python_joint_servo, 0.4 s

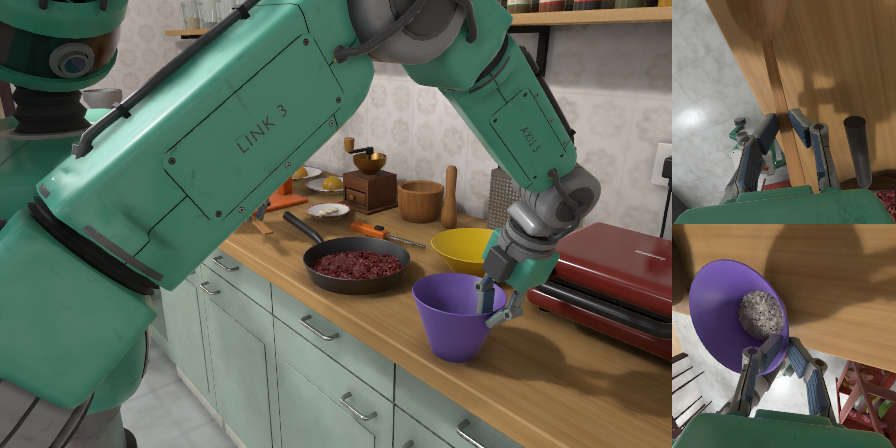R joints 132 -11 12 82 24 -50 -12, 550 -49 95, -8 33 -94, 21 -92 -34, 6. L joints 146 97 39 119 -99 -104 121, 331 578 69, -7 14 -99, 99 14 -5, 16. Torso joints 293. Base. Camera 140 -589 469, 30 89 -34, 94 -33 -2
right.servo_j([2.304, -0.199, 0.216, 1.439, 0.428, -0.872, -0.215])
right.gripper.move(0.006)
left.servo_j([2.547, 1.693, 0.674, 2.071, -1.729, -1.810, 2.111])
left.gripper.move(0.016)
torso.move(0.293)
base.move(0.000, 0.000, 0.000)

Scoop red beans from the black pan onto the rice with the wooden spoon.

right.servo_j([2.303, -0.198, 0.217, 1.439, 0.428, -0.873, -0.215])
right.gripper.move(0.000)
left.servo_j([2.581, 1.549, 0.706, 2.054, -1.518, -1.861, 1.723])
left.gripper.move(0.000)
